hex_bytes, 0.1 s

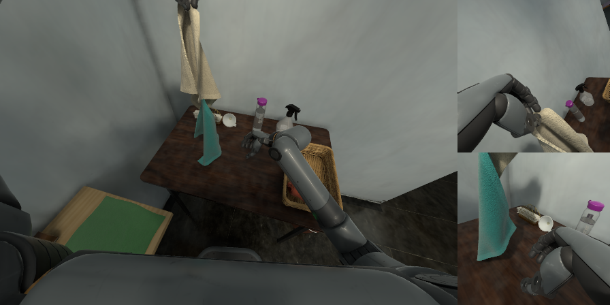R 76 507 398, -49 87 -8, -16 0 99, 39, tips 17 19 124, 26 74 125, 6 75 125, -15 75 121. L -94 70 485, 19 97 17, -70 25 -67, 1, tips 18 -41 121, 25 -58 124, 6 -59 124, -13 -56 121. Base. Head 3 53. Camera 1358, 0 80 60, 100 0 0

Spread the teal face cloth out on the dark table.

800800800800800800996800800800800800800800800800800800800800800800800800800FFF800800800800800800800800800800800800800800800800800
